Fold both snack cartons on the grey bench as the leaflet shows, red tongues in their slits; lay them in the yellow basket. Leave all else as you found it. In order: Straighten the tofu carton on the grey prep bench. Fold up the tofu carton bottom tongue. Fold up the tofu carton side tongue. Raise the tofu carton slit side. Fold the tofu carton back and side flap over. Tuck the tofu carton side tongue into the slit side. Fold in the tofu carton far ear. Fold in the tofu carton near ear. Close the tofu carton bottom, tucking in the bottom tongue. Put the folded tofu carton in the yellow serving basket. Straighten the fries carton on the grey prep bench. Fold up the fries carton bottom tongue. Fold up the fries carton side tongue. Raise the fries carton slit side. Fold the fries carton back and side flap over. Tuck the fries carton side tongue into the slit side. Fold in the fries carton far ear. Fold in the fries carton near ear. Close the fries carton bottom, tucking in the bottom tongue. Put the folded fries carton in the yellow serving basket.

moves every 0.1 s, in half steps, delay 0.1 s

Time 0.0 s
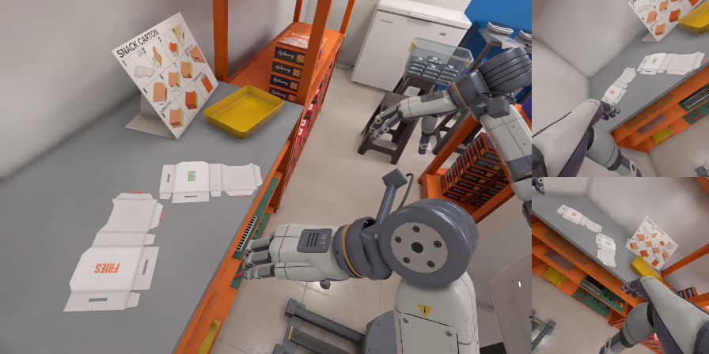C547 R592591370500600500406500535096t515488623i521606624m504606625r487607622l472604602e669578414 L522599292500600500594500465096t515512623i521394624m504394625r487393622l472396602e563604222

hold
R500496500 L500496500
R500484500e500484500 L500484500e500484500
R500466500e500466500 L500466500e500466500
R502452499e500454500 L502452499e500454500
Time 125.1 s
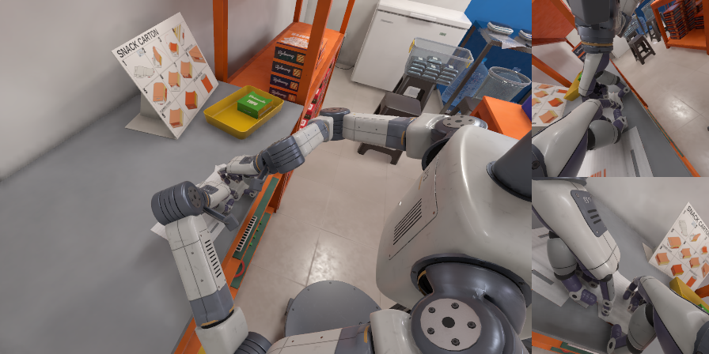C547 R496646370494600504412493546029t516516607i516577607m506543574r490540566l478539559e570617423 L487647349505599511462512408000t533422595i529389621m505460564r490463559l478462555e508642263

R490508506e499494503
R493508504
hold
R498500501 Li499510503
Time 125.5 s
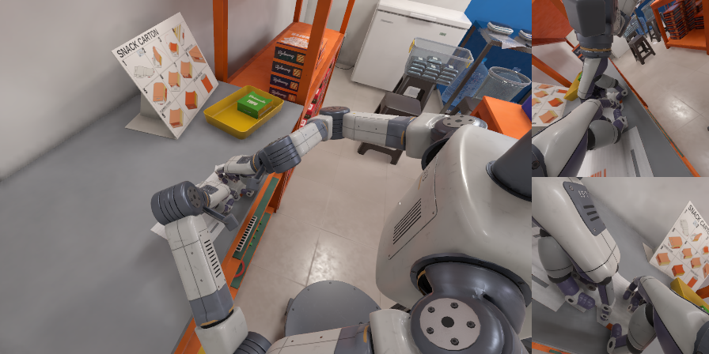C547 R494647371494600504412493546029t516517607i516577607m506543574r490540566l478539559e569616423 L487647349505599511462512408000t533422595i529389621m505460564r490463559l478462555e508642263

R498488501
R498476501500498500500
R498478508500490500500t500499500
R496486517500480500500
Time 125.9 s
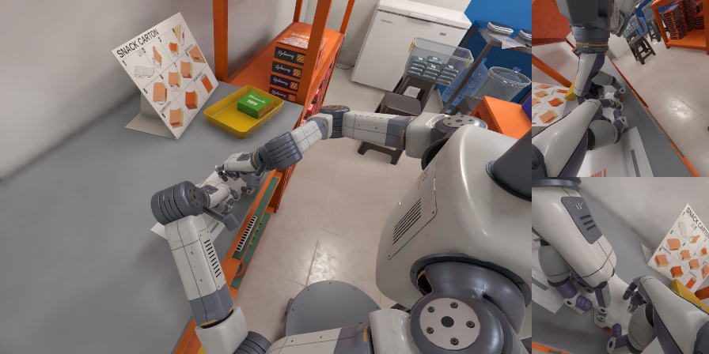C547 R494644371494600504411493545029t516517607i516577607m506543574r490540566l478539559e569615423 L487647349505599511462512408000t533422595i529390621m505460564r490463559l478462555e508642263

R494492525500470500500
R495492527499464498500 L500516500
R498494523499462498500 L499506503i498510504
R497498518498462501500 L500494504
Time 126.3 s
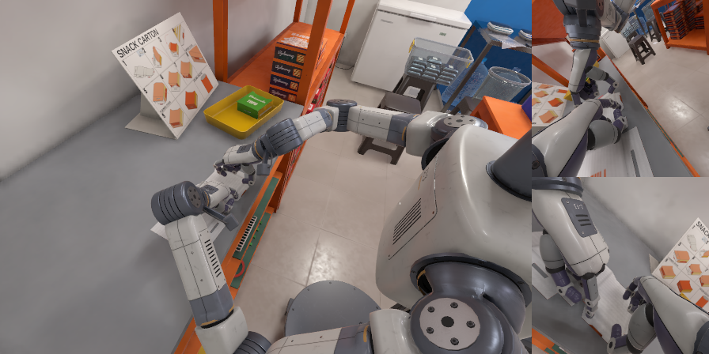C547 R494641376494600502403493524029t516516607i516577607m506543574r490540566l478539559e574612429 L487647349505599511462512408000t533422595i529390621m505460564r490463559l478462555e508642263

R497502514498462501500 L499482503i499509503
R497502511500462500500 L501476502i499508502
R498500508500462500500e524482520 L508476509498494501500i500500499
R501498509500460500500 L514480519498486501500i501493498
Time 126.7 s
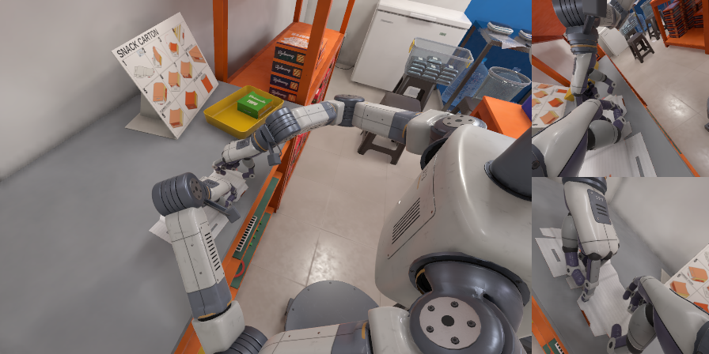C547 R493641378493600501400493497029t516516607i516577607m506543574r490540566l478539559e581610434 L487643350504600508462509408000t533422595i527400625m505460564r490463559l478462555e506640264

R500500512498462501500 L520486525500474500500i501491497e512512519
R499500510497462499500 L523490528500466500500i501493498
R499500510499462498500 L521496527500462500500
R498500508500460500500 L519498523498462501500
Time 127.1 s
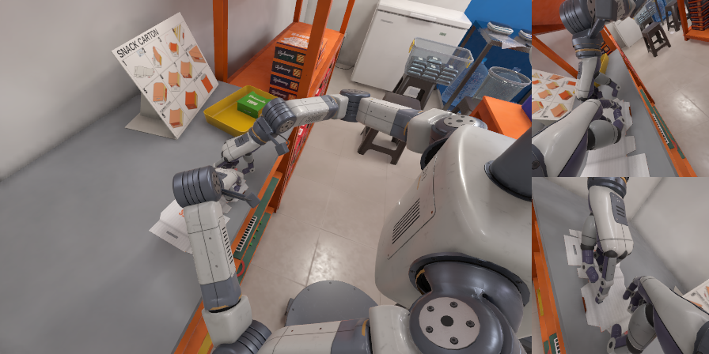C547 R493641380494600498405493469029t516516607i516577607m506543574r490540566l478539559e585607437 L491640355502600509481509402000t533422595i529391622m505460564r490463559l478462555e508642268

R499502510500460500500 L518500522500460500500
R499500510500462500500 L518500522500460500500
R499500510500462500500 L518502522500460500500
R496500509500460500500 L517500520501462502500
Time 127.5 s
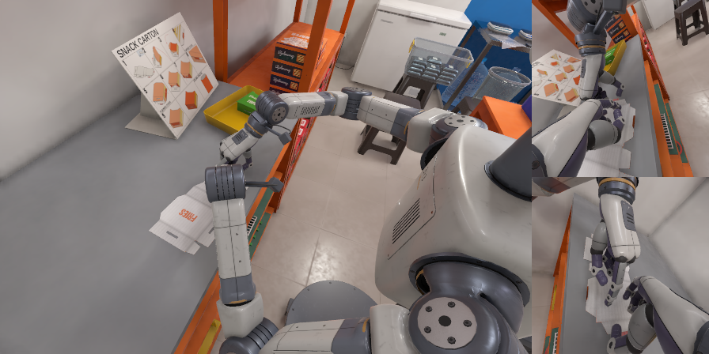C547 R493641382495600497416494446029t516516607i516577607m506543574r490540566l478539559e586605438 L495640359500600508506508401000t533422595i529390621m505460564r490463559l478462555e511645270

R497502511500460500500 L518500522501462502500e506502513
R499504513500462500500 L518500522500462500500e496494512
R498510520500462500500 L518500522500462500500e487486513
R497514525500462500500 L519502523500462500500e481480514
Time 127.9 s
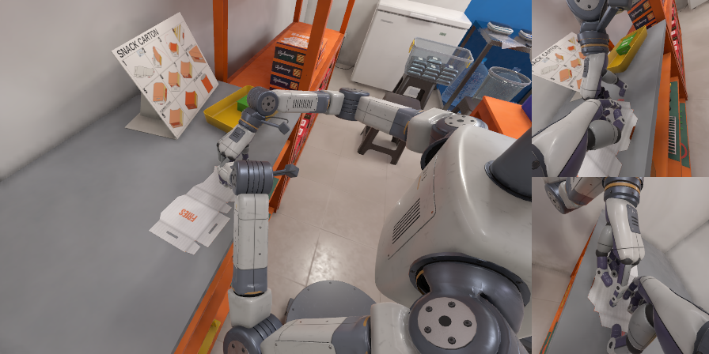C547 R493642384496600495437494423029t516516607i516577607m506543574r490540566l478539559e583605437 L499640364497600508537509407000t533422595i529390621m505460564r490463559l478462555e513646273

R496514524500470500500 L519504526498462501500e482478521
R498512515500478500500 L521508527500462500500e488482529
R498506508500488500500 L524512527500468500500e491484527
R499502503 L519514523500478500500e491484523
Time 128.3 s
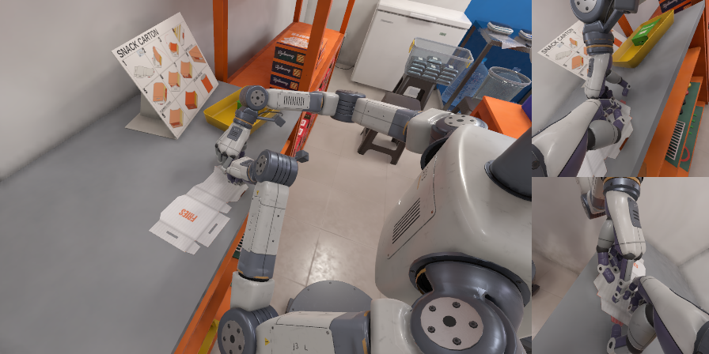C547 R492644389497600494453493412029t516516607i516577607m506543574r490540566l478539559e580606435 L503641370495600507560509421000t533422595i529390621m505460564r490463559l478462555e510642278

L511510514500490500500e494490513
Le498498504
hold
L500500500500500500500
hold
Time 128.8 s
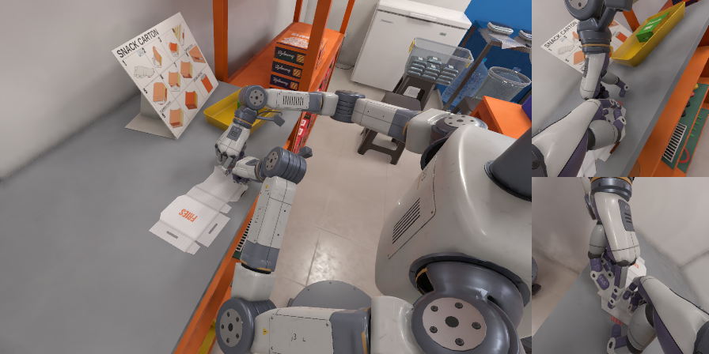C547 R492644389497600494454493412029t516516607i516577607m506543574r490540566l478539559e580607435 L505643372494600507566509425000t533422595i529390621m505460564r490463559l478462555e508640281

R499502498 L499502498
R497502495 L495508496e491494486
R497508495 L494516494e487492480
R496514498 L497522495e487492480
R497518499 L502524499e493498485
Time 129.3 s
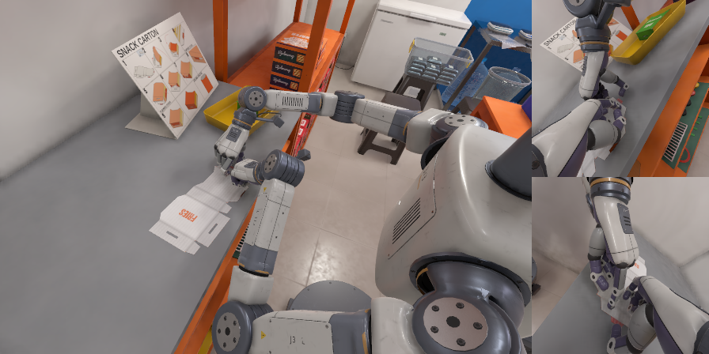C547 R491645388497600494454494412029t516516607i516577607m506543574r490540566l478539559e579607434 L504645371494600506566509425000t533422595i529390621m505460564r490463559l478462555e507639279

R499514498 L500522500
R497510495 L500522500
R494506490
R492504491 Li500503501
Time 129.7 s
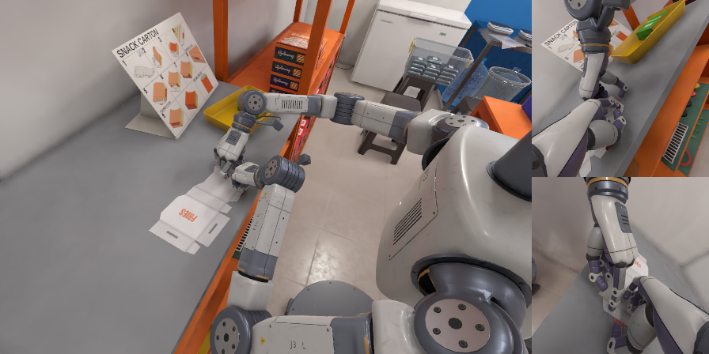C547 R491647387497600494454493412029t516516607i516577607m506543574r490540566l478539559e579608433 L505647371493599509566511426000t533422595i528387620m505460564r490463559l478462555e506639276

R494502494 Li500504502
R496500498 Li501505502
R496496498 Li501505502
R496492498t500501500
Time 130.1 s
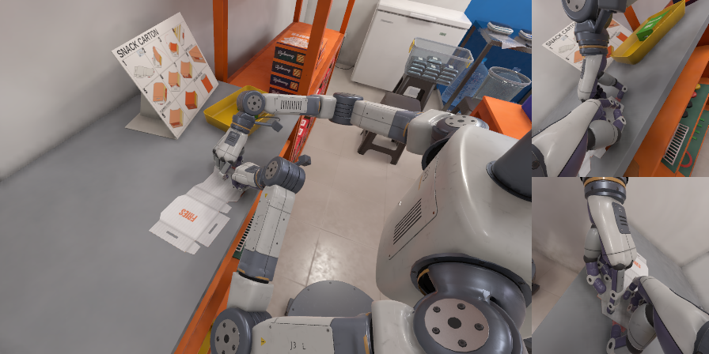C547 R491647386497600495454494412030t516515607i516577607m506543574r490540566l478539559e578608433 L504647371493599510566512426000t533422595i528388621m505460564r490463559l478462555e506639276

R496490498 Li501505502
R498492501 Li501506502
R503498508
R503504512
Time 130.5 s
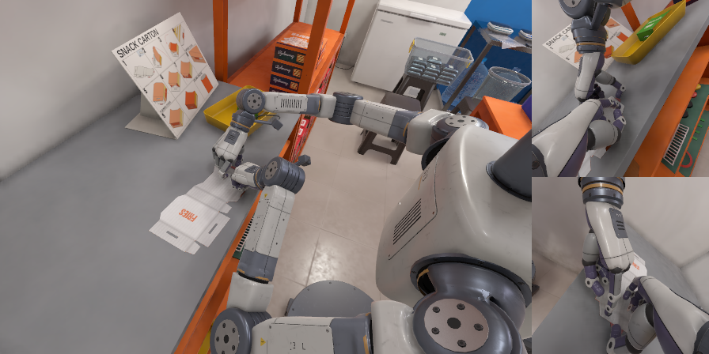C547 R491645386497600494454493412030t516516607i516577607m506543574r490540566l478539559e578607433 L504647371493599510566512426000t533422595i529388620m505460564r490463559l478462555e507639276

R502512511 Li500507503
R498514504
R495510496
R494504490 Li500507503
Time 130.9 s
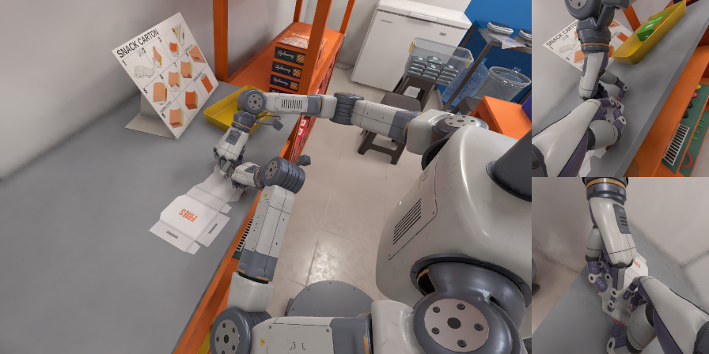C547 R491647387497600494454493412029t516516607i516577607m506543574r490540566l478539559e579608433 L504647371493599510566512426000t533422595i529389621m505460564r490463559l478462555e507639276

R495498492 Li500508503
R494496494
R494496494 Li500507502
R494498494 Li500507502
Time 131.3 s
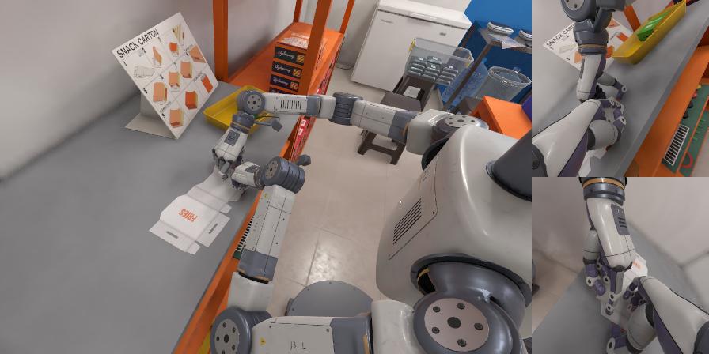C547 R490646386497600495454494412030t516516607i516577607m506543574r490540566l478539559e578608433 L504647371492599510566512426000t533422595i529389621m505460564r490463559l478462555e506639276

R495500492 Li500508502
R494502490
R494504490
R493506493t500501499 Li500509503
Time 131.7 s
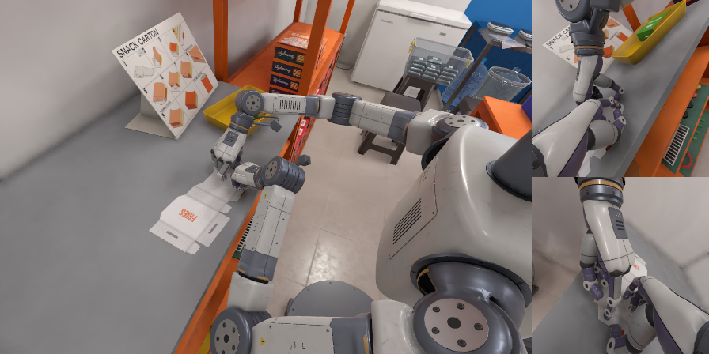C547 R489646384497600494454494412030t516516607i516577607m506543574r490540566l478539559e577608432 L504647371492599510566512426000t533422595i529389620m505460564r490463559l478462555e506639276

R495510496
Li500510504
R498504501
R498494501t499499500
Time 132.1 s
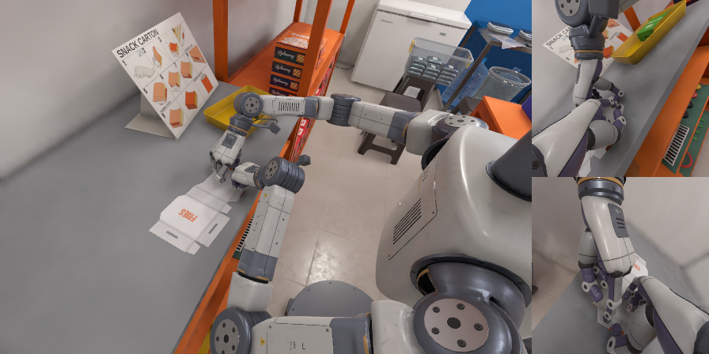C547 R489647383497600494454494412029t516517606i516577607m506543574r490540566l478539559e576608432 L504647371492599510566512426000t533422595i529389621m505460564r490463559l478462555e507639276

R498480501e498486504
R498466501e497478507 L498510501
R498456501e494474506 L498498504i500510503
R493448488t501500500 L498488504
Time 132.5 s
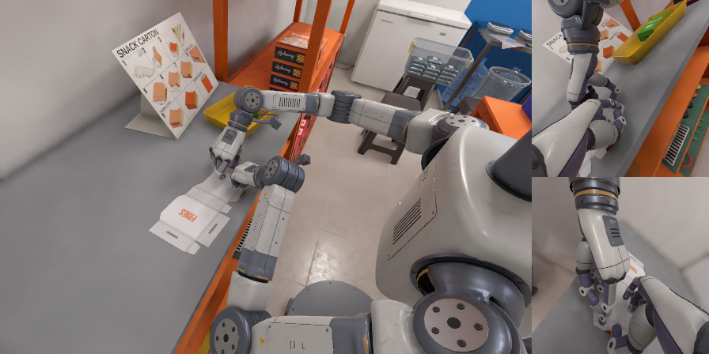C547 R489642383497600494454494412029t515516607i516577607m506543574r490540566l478539559e576606432 L504646372493599509566512426000t533422595i529391622m505460564r490463559l478462555e506639276

R485438465503496498500 L498478501
R476448432507492496500 L498474489
R467472407510492496500 L494476475500502500500i500495499
R463494393511492495500 L487486449503506501500i500492498
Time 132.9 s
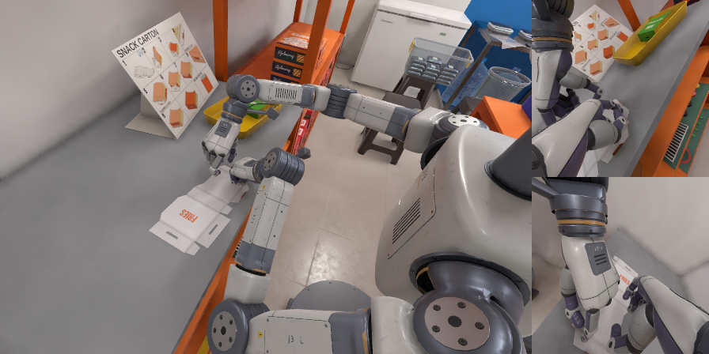C547 R485631374499600497457497410029t516516607i516577607m506543574r490540566l478539559e569600429 L504642371494600507566509425000t533422595i529399624m505460564r490463559l478462555e505637278

R461502390511490495500e422478429 L479494421504510502500i500492497
R471502412510492496500 L483498424504510502500
R487500456504496500500 L492500458
R497500492
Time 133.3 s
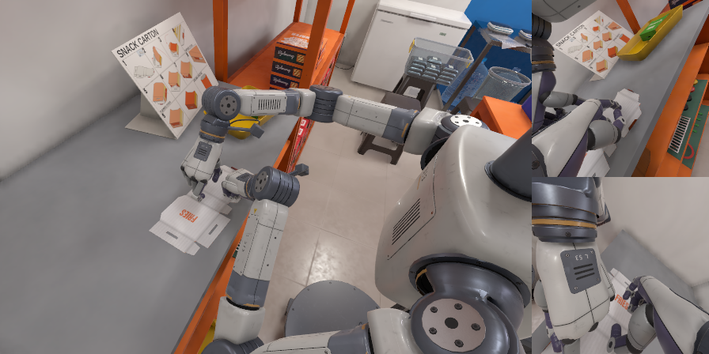C547 R478631354502600505462505408029t516516607i516577607m506543574r490540566l478539559e554596416 L500641357493599510561512422000t533422595i529391621m505460564r490463559l478462555e503637264

L502502506
hold
hold
hold
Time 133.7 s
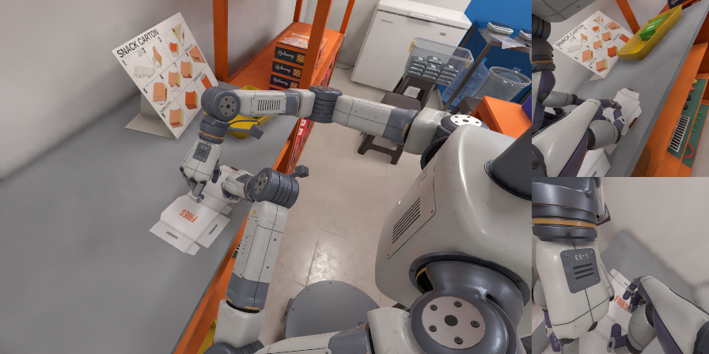C547 R478631354501600504462504408029t516516607i516577607m506543574r490540566l478539559e553596415 L500641357493599510561512422000t533422595i529390621m505460564r490463559l478462555e503637262

hold
R500500500
hold
hold
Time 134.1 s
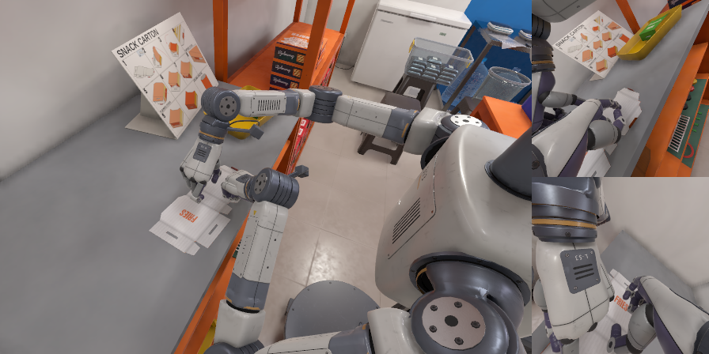C547 R478631354501600504462504408029t516516607i516577607m506543574r490540566l478539559e553596415 L500641357493599510561512422000t533422595i529390621m505460564r490463559l478462555e503637262

hold
hold
Le512514504
L500500500e538540519
Le558558532
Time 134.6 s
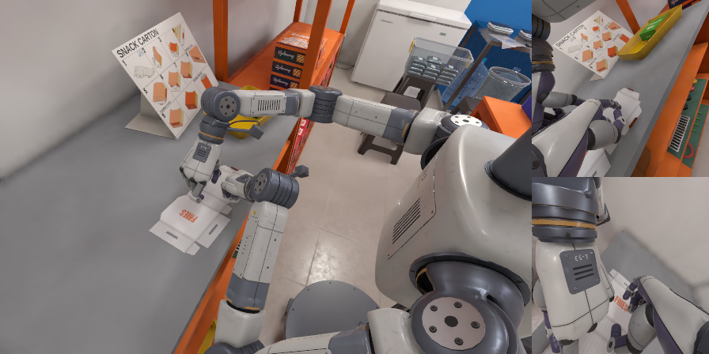C547 R478631354501600504462504408029t516516607i516577607m506543574r490540566l478539559e553596415 L500641357493599510561512422000t533422595i529390621m505460564r490463559l478462555e504638262

Le569562539
Le575558545
Le579552550
Le580544551
